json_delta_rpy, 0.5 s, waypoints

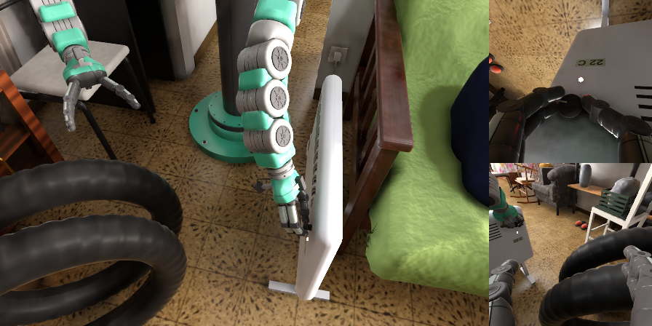R 714 -298 722, 79 48 -38, 55 -83 11, 126, tips 0 -75 146, 12 74 147, -12 74 147. L 900 165 533, 41 37 -84, -87 44 -23, 22, tips 0 21 145, 12 -15 145, -12 -21 147. Camera 1280 31 1220, -64 0 -77, 0 100 0

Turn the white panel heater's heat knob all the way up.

{"right": {"position": {"x": -0.1, "y": -0.1, "z": 0.0}}, "left": {"position": {"x": 0.1, "y": 0.7, "z": -0.9}, "rotation": {"roll": 0.0, "pitch": -1.1, "yaw": -0.1}, "grip": 0.22, "thumb": {"thumb_x": 0.0, "thumb_y": 2.5, "thumb_z": 0.0}, "index": {"index_x": 0.0, "index_y": -3.1, "index_z": 0.0}, "middle": {"middle_x": 0.0, "middle_y": -2.8, "middle_z": 0.1}}}
